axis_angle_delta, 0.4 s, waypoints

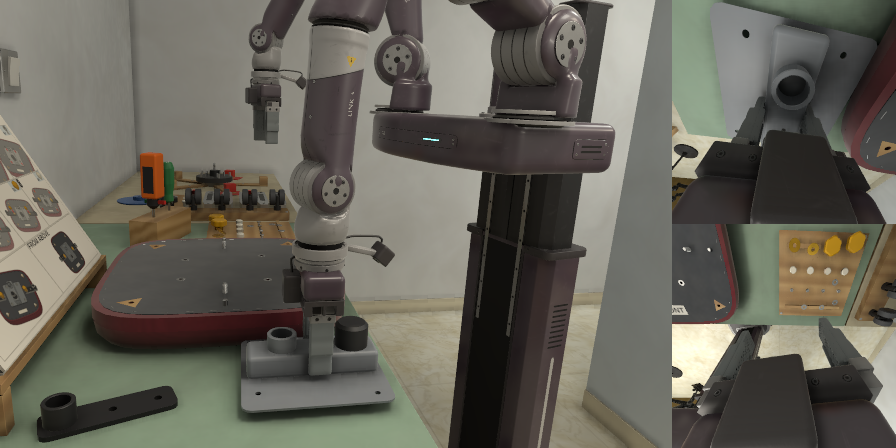R 299 -412 1073, 0 0 -100, 0 -100 0, 94. L 408 220 836, -1 0 -100, -23 -97 0, 50. Base. Camera 641 777 1156, -40 -89 -23, -91 40 4

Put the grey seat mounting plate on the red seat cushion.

right position: -0.1 0.1 0.1; rotation: 0.14 -0.99 -0.02 0.1
left position: 0.0 -1.3 9.1; rotation: -0.54 -0.69 -0.48 0.2; gripper: 4.0
base: 0.0 0.0 0.0
